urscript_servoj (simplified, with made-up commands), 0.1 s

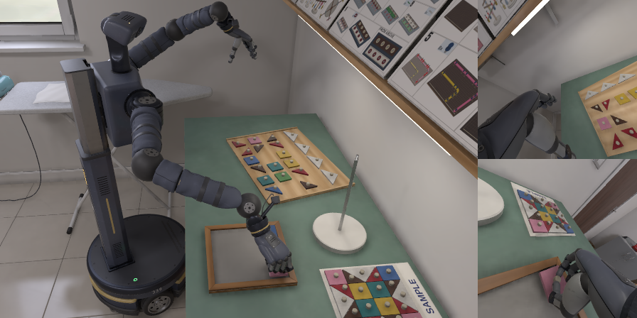R joints 86 111 -105 74 65 -43 53, 234 -844 847, 1 -4 -100, 28 -96 4, 3, tips 18 33 106, 18 57 108, 7 45 63, -10 42 56, -22 42 51. L joints 118 -1 -74 68 76 -101 67, 538 -91 1218, 0 0 -100, -100 0 0, 96, tips 15 12 123, 21 -106 124, 4 -106 125, -13 -107 122, -28 -104 102. Torso joints 625. Base. Camera -251 -1422 1740, 42 72 -56, 87 -49 2
right: servoj([1.4975, 1.9424, -1.8243, 1.2918, 1.1282, -0.7590, 0.9227])
right: rq_move(247)
right: set_thumb([0.018, 0.033, 0.106])
right: set_index([0.018, 0.057, 0.108])
right: set_middle([0.007, 0.045, 0.063])
right: set_ring([-0.010, 0.042, 0.056])
right: set_little([-0.022, 0.042, 0.051])
left: servoj([2.0656, -0.0245, -1.2992, 1.1892, 1.3235, -1.7660, 1.1696])
left: rq_move(0)
left: set_thumb([0.015, 0.012, 0.123])
left: set_index([0.021, -0.106, 0.124])
left: set_middle([0.004, -0.106, 0.125])
left: set_ring([-0.013, -0.107, 0.122])
left: set_little([-0.028, -0.104, 0.102])
set_torso([0.625])
set_base([0.000, 0.000, 0.0000])

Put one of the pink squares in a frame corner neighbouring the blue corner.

right: servoj([1.4961, 1.9388, -1.8437, 1.2895, 1.1299, -0.7386, 0.9283])
right: rq_move(255)
right: set_thumb([0.018, 0.038, 0.104])
right: set_index([0.020, 0.051, 0.105])
right: set_middle([0.007, 0.044, 0.063])
right: set_ring([-0.011, 0.042, 0.057])
right: set_little([-0.021, 0.041, 0.052])
left: servoj([2.0657, -0.0243, -1.2991, 1.1900, 1.3236, -1.7663, 1.1701])
